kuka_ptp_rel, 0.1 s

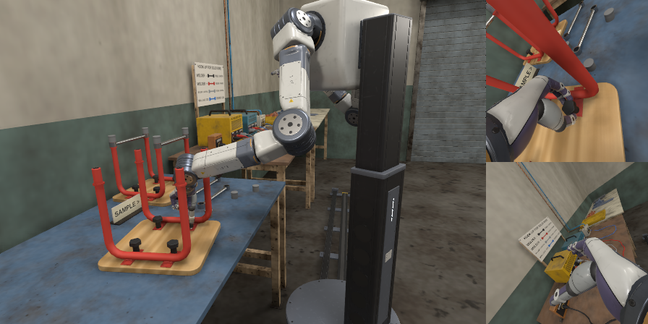R joints 14 23 -10 135 -9 -69 106, 569 -232 1261, 85 46 -25, 50 -86 11, 96, tips 15 -12 123, 21 106 124, 4 106 125, -13 107 122, -28 104 102. L joints -30 24 35 85 72 -55 -68, 267 515 781, 0 1 -100, -95 30 0, 25, tips 16 -26 124, 24 -66 125, 6 -65 125, -10 -43 56, -22 -42 50. Torso joints 851. Base. Camera -559 958 1201, 74 -62 -25, -65 -76 -4

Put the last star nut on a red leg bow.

R: PTP_REL {A1 0.04, A2 -0.07, A3 -0.11, A4 0.12, A5 -0.13, A6 -0.14, A7 -0.03}
L: PTP_REL {A1 2.22, A2 3.68, A3 -2.89, A4 -4.09, A5 3.01, A6 -5.40, A7 -9.35}
L: GRIP(10.0)
